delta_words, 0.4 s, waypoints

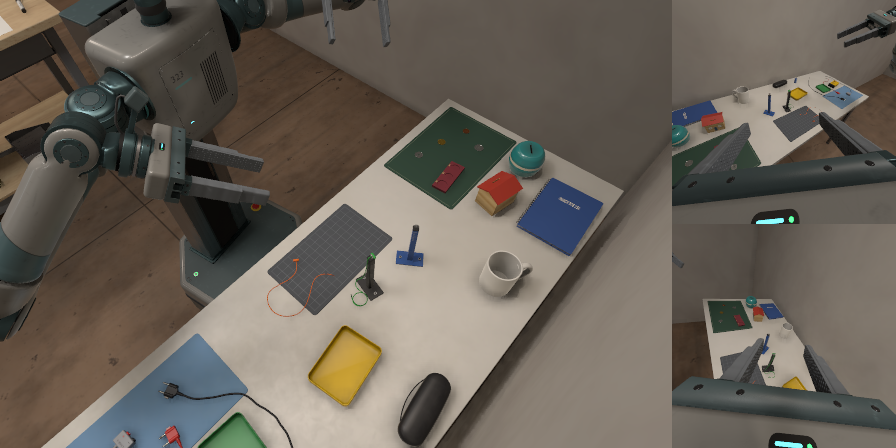R -151 538 452, 86 49 13, 24 -17 -96, 75. L 32 610 944, 9 47 -88, -95 -24 -22, 128. Camera 988, -3 83 56, 100 4 0

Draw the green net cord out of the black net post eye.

R right 72 down 116 near 8 tipaway 3 ccw 8 tipleft 4 close 24 L right 0
